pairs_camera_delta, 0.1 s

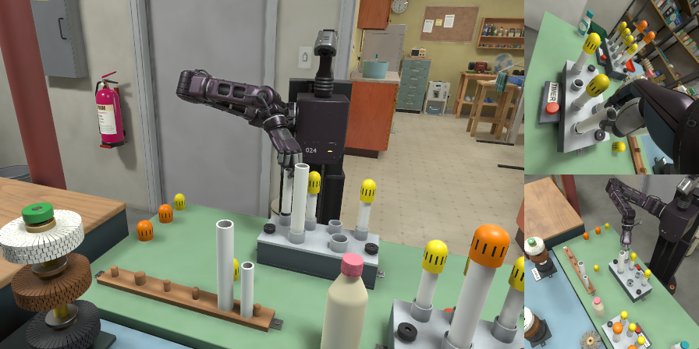R 72 -6 924, -3 93 37, 55 32 -77, 18, tips 13 22 104, 20 53 105, 4 53 105, -9 35 47, -18 35 43. Base. Camera 1451, 3 -93 -37

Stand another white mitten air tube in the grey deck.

position x=-1 y=+6 z=+3 rotation rx=-0.9 ry=+0.1 rz=-0.3 grip=-15 thumb thumb_x=+2 thumb_y=+20 thumb_z=-6 index index_x=-2 index_y=-9 index_z=-3 middle middle_x=+0 middle_y=-10 middle_z=-4 ring ring_x=+0 ring_y=+0 ring_z=+0 little little_x=+0 little_y=+0 little_z=+0 | base forward=+0 left=+0 turn_left=+0.0
